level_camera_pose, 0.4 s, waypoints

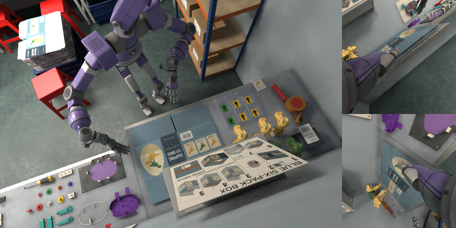R -357 1082 226, 98 -15 11, 18 89 -41, 29, tips 56 104 75, 27 143 97, 4 153 102, -18 145 97. L -93 1261 626, -7 98 -20, -10 19 98, 30, tips 56 -104 74, 27 -143 97, 5 -153 102, -17 -145 97. Base. Camera 2097, -7 94 34, 100 8 0
R411770306598485511518589459029t500500500i500500500m500500500r500500500 L477815407493598480490519598030t500500500i500500500m500500500r500500500 B500500500

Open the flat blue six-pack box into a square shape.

R410774299598485510518589459030t500500501r500499501 L477828401493598480491519598029t501500500m499501500
